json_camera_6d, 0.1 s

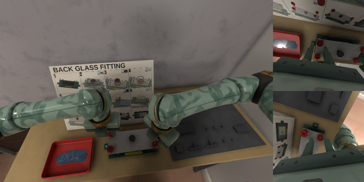R 77 184 451, 1 66 75, 62 58 -52, 32. L -111 168 464, 1 67 74, 100 -4 3, 32. Base. Head -7 49. Camera 548, 0 -66 -75
{"right": {"position": [0.077, 0.184, 0.451], "rotation": [0.782, -0.469, 0.410, 0.623, 0.582, -0.523], "gripper": 0.032}, "left": {"position": [-0.111, 0.168, 0.464], "rotation": [-0.046, -0.744, 0.667, 0.999, -0.039, 0.025], "gripper": 0.032}, "base": [0.000, 0.000, 0.000], "head": [-0.119, 0.849]}

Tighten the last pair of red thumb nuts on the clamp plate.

{"right": {"position": [0.079, 0.177, 0.456], "rotation": [0.409, -0.682, 0.606, 0.913, 0.302, -0.275], "gripper": 0.032}, "left": {"position": [-0.113, 0.172, 0.458], "rotation": [-0.503, -0.644, 0.576, 0.864, -0.376, 0.333], "gripper": 0.032}, "base": [0.000, 0.000, 0.000], "head": [-0.119, 0.849]}
